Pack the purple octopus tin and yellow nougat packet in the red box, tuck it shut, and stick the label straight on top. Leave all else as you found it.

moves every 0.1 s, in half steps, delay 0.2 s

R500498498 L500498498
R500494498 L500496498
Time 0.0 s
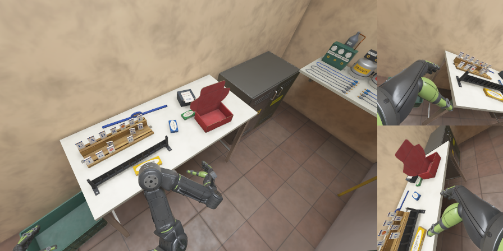C551 R525729364432538563574533559096t515488623i521606624m504606625r487607622l472604602e472674327 L366733283550549571581501442096t515512623i521394624m504394625r487393622l472396602e373775197

R500488498e500490500 L500488498e500490500
R500478498e502478500 L500478498e500478500
R500468498e502466502 L500466498e502468500
R500458498e500460500 L500460498e500460500
R500450498e496458498 L500452498e498454502
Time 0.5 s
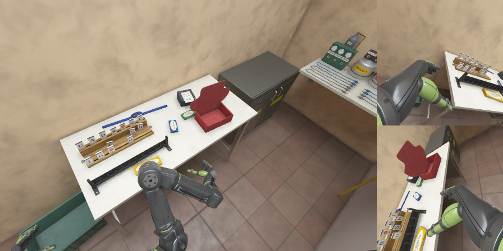C551 R525724364432538563574533559096t515488623i521606624m504606625r487607622l472604602e472670327 L366728283550549571581501442096t515512623i521394624m504394625r487393622l472396602e373771197

R500448498e496460496 L498450498e496454502
R500454498e498460498 L498454498e498458502
R500458498e500460500 L500460498e500462500
R500460498e500460500 L502460498e500462500
R500462498e500462500 L500462498e500462500
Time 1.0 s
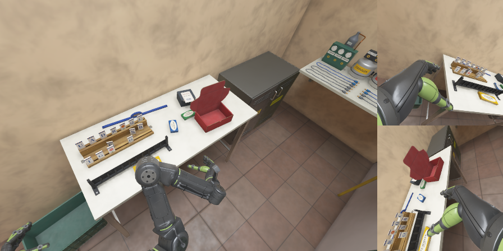C551 R525713364432538563574533559096t515488623i521606624m504606625r487607622l472604602e471661326 L366716283550549571581501442096t515512623i521394624m504394625r487393622l472396602e372761198

R500460498e500462500 L500460498e500462500
R500458498e500460500 L500458498e500462500
R500458498e500460500 L500458498e500460500
R500460498e500460500 L500460498e500462500
R500458498e500462500 L500458498e500462500
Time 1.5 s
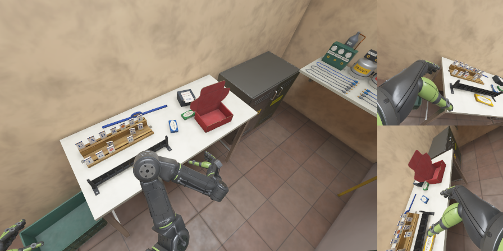C551 R525701364432538563574533559096t515488623i521606624m504606625r487607622l472604602e471648326 L366704283550549571581501442096t515512623i521394624m504394625r487393622l472396602e372748198

R500460496e500462502 L502460496e500462500
R500460496e500460500 L502460496e500462498
R500458498e500460500 L500460498e500462498
R500456498e500460500 L500458498e500460500
R500458498e500460500 L500458498e500460500
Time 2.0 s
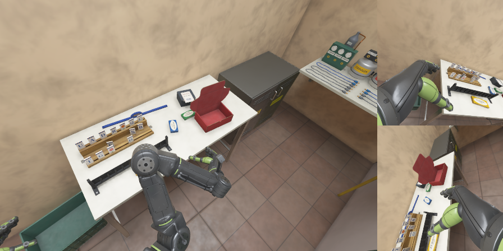C551 R525691364432538563574533559096t515488623i521606624m504606625r487607622l472604602e471639326 L366695283550549571581501442096t515512623i521394624m504394625r487393622l472396602e372739198

R502460496e502460500 L500458496e502462500
R502460496e502460500 L502458496e500462500
R502460496e502460500 L502460496e500462500
R500464496e502462504 L502466498e502466496
R500476498e505466507 L500476498e507474495
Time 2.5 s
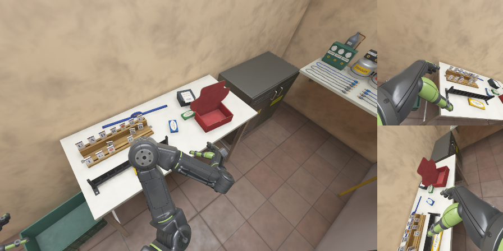C551 R525680364432538563574533559096t515488623i521606624m504606625r487607622l472604602e471628326 L366684283550549571581501442096t515512623i521394624m504394625r487393622l472396602e372728198

R502486498e504480504 L500486496
hold
R502498496
L502496498
hold
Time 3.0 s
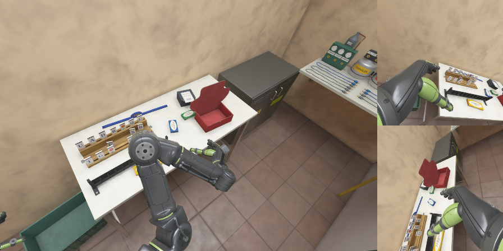C551 R525676364432538563574533559096t515488623i521606624m504606625r487607622l472604602e473621327 L366680283550550571581501442096t515512623i521394624m504394625r487393622l472396602e373722197

hold
B500499500
B500496499
B501492498
B501488496
B502483495
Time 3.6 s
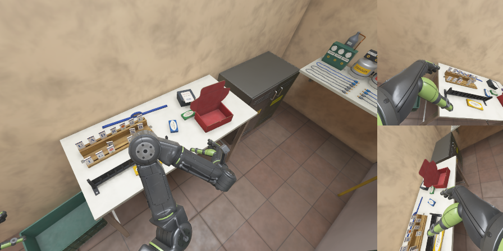C551 R525676364432538563574533559096t515488623i521606624m504606625r487607622l472604602e473621328 L366680284550549571581501442096t515512623i521394624m504394625r487393622l472396602e373722198

B502479494
B502475493
B502471492
B503468491
B503464489
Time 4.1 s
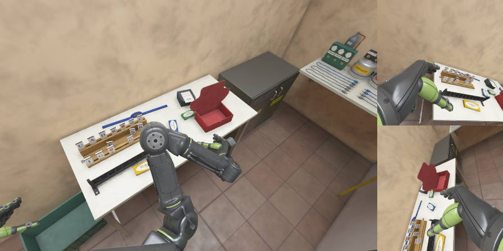C551 R533676374434538565575533557096t515488623i521606624m504606625r487607622l472604602e479621337 L372680297552549570580501440096t515512623i521394624m504394625r487393622l472396602e377722209

B504460488
B504457488
B504454487
B504452486
B504449485
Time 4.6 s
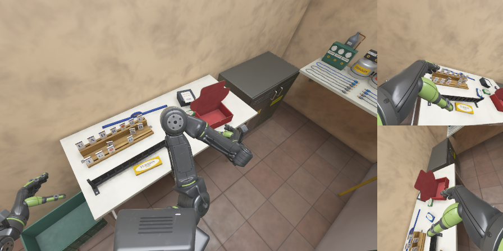C551 R549676390437538568577533554096t515488623i521606624m504606625r487607622l472604602e493621355 L385680321555549567577501436096t515512623i521394624m504394625r487393622l472396602e386722231

B504446485
R502498498 B504444484
B505442483
B505440483
B505439483
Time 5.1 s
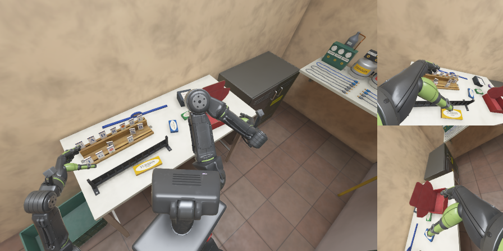C551 R576676414441538572581533549096t515488623i521606624m504606625r487607622l472604602e519621385 L408680356559549564573501431096t515512623i521394624m504394625r487393622l472396602e403722269

B505438482
B505437482
B505436482
B505436481
B505435481
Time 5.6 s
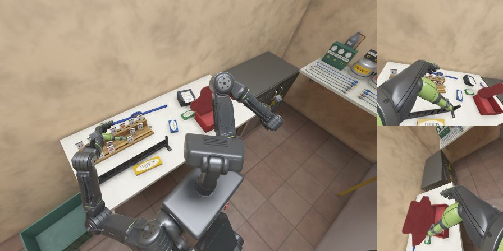C551 R605676438446538575584533543096t515488623i521606624m504606625r487607622l472604602e546621412 L433680391563549559568501427096t515512623i521394624m504394625r487393622l472396602e423722305

B505435482
B505436482
B505438482
B505439482
B505440483
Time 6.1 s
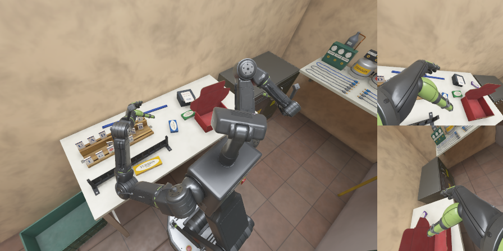C551 R637676460452538579587533537096t515488623i521606624m504606625r487607622l472604602e576621438 L462680425567550555562501422096t515512623i521394624m504394625r487393622l472396602e445722340

B505441483
B505443484
B504445484
B504448485
B504450485
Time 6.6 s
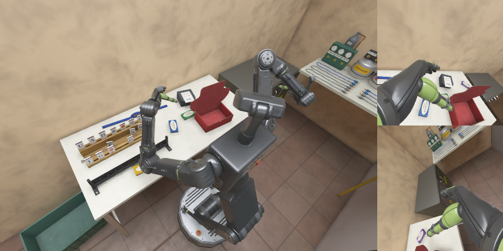C551 R666676478457538582589533531096t515488623i521606624m504606625r487607622l472604602e605621460 L490680454571550550557501418096t515512623i521394624m504394625r487393622l472396602e468722370

B504453487
L496498495 B504456487
B504459488
B503463489
B503466491
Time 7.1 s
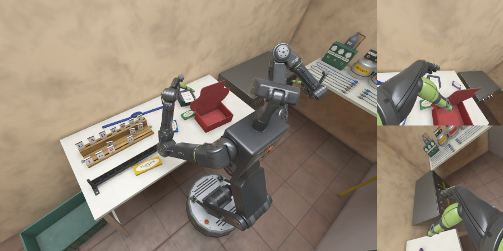C551 R691676490461538584590533527096t515488623i521606624m504606625r487607622l472604602e628621476 L513680476573550546553501415096t515512623i521394624m504394625r487393622l472396602e487722393

B503469491
B503473492
B502478494
B501482495
B501486496
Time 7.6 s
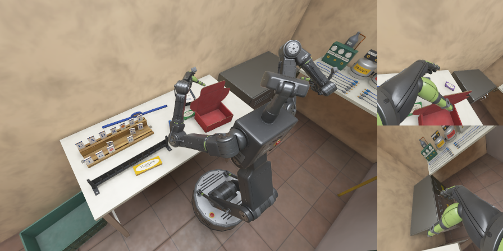C551 R706676497464538585591533524096t515488623i521606624m504606625r487607622l472604602e641621484 L528680488575550544550501414096t515512623i521394624m504394625r487393622l472396602e498722405

B501490497
B501494498
hold
hold
hold
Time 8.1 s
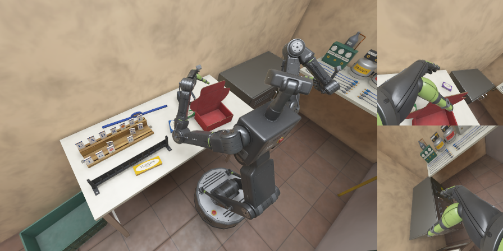C551 R712676500465538586592533523096t515488623i521606624m504606625r487607622l472604602e648621488 L533680493575550543549501413096t515512623i521394624m504394625r487393622l472396602e504722411

hold
hold
hold
hold
hold
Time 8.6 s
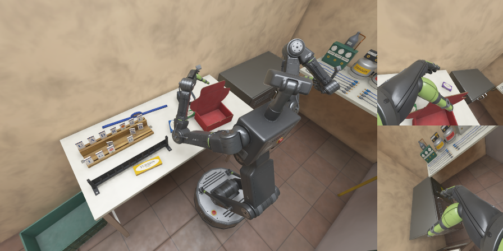C551 R711676499465538586592533523096t515488623i521606624m504606625r487607622l472604602e648621488 L533680493575549543549501413096t515512623i521394624m504394625r487393622l472396602e504722412

hold
E504501
E522505
E552512
E586521
E614528
E631532
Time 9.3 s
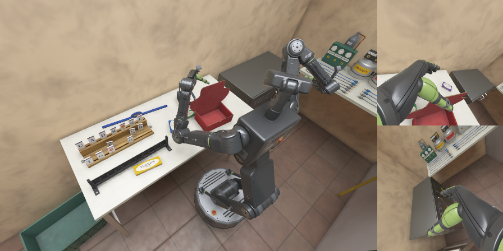C551 R711676499465538586592533523096t515488623i521606624m504606625r487607622l472604602e648621488 L533680493575549543549501413096t515512623i521394624m504394625r487393622l472396602e504722412

E634532
E622529
E597523
E562515
hold
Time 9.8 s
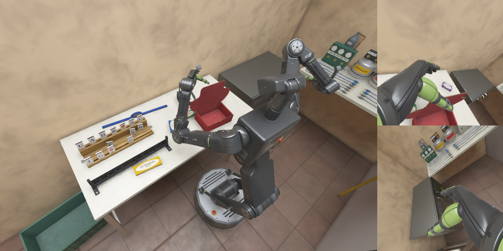C551 R711676499465538586592533523096t515488623i521606624m504606625r487607622l472604602e648621488 L533680493575549543549501413096t515512623i521394624m504394625r487393622l472396602e504722412

hold
hold
hold
hold
hold
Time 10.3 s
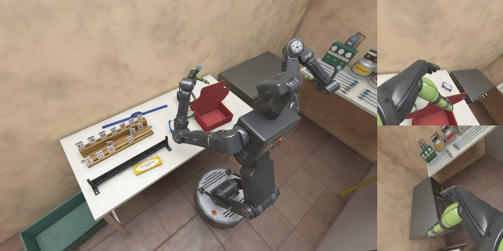C551 R711676499465538586592533523096t515488623i521606624m504606625r487607622l472604602e648621488 L533680493575549543549501413096t515512623i521394624m504394625r487393622l472396602e504722412

R479514515496490502500t500503501i500497501m500496500r500497500l500498501 L488514472t500497501i500503501m500504500r500504500l500502501
R457530536493478503500t500505501i500495501m500495500r500495500l500497502 L474530447500500503500t500495501i500506501m500501500r500506500l500504502
R439538547493470500500m500495500r500495500 L464542427499502504500t500491502i500504501m500502500r500506500l500504502
R431544551494466498500t500506500i500495500m500495500r500495500 L459546416499502504500t500497500i500503500m500505500r500504500l500501501
R427550553497464498500t500504501i500498500m500499500r500496500l500497502 L459550414500502507500t500495500i500505500m500505500r500505500l500504502
R427550553500464497500t500512502i500494501m500497500 L460550415500502510500m500505500
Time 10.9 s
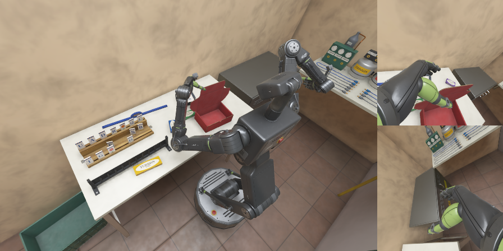C551 R699685509448542574585535540092t515494624i521600625m504601625r488601622l472601604e643625491 L526688479574551543549502413092t515505625i521399625m504397625r488400622l472399604e501730396

R426550550502466494500t500501500i500499500 L461548417500502510500m500505500r500503500l500501501e511530409
R425550549503466492500 L459550416497504510500t500489501i500505501l500501501e516526413
R423550545506468492500t500495499 L459550416498504513500t500499500i500501500e520522414
R420550543507470490500i500501500 L459548416498504513500t500501500i500499500e527520418
R418550542508470489500 L462548416498506513500
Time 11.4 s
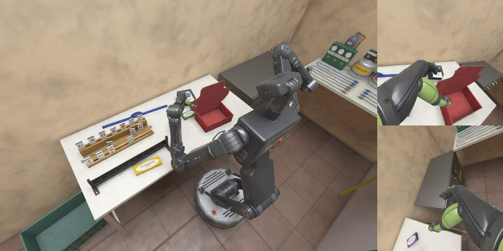C551 R679698522430544556570531564085t515498625i521597625m504598625r488598622l472599605e637630495 L516701458570558541547506412078t515498625i521407626m504404625r488404622l472402606e504736375

R418548542509472487500 L462550416498506513500
R417548539509474487500 L461550417497504515500
R414550537509474487500 L459550416497504515500
R415548535508476486500e445534495 L460552415498506513500
R415546535508478486500e444532489 L462550416498506513500
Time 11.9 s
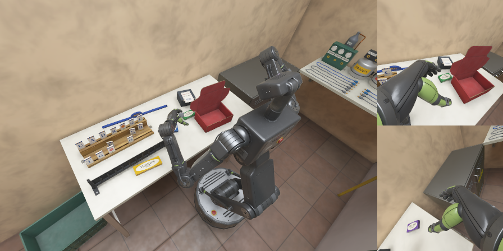C551 R653713534421549538551516585087t515496625i521598626m504598625r488598622l472599605e622642498 L503717433563568538542511410082t515501625i521405626m504404625r488404622l472404607e515742351

R414548534508478486500e455522487 L462550416498504513500
R415548532508478486500e481502489 L463552419499504512500
R415548532509478484500e487496491 L463554419499506512500e528490451
R415546532507478483500e492498494 L463552421497506510500e522484449
R413546531507478483500e497500498 L460554422497506510500e515486462
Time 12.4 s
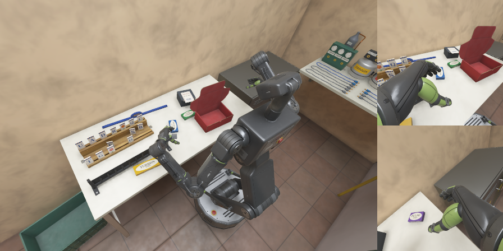C551 R631726543422557526534505594087t515496625i521598626m504598625r488598622l472599605e614646496 L493730412557575535537515408082t515501625i521405626m504405625r488404622l472404607e524744342

R415546532507478483500e499506502 L459558426497506510500e509478457
R414546534507478483500e481522499 L455560433496508512500e500474463
R414546534509478484500e454544492 L453560442495510514500
R411548532510478483500e442558485 L458556455495510514500
R412550530508478481500e446558483 L468544472495508511500
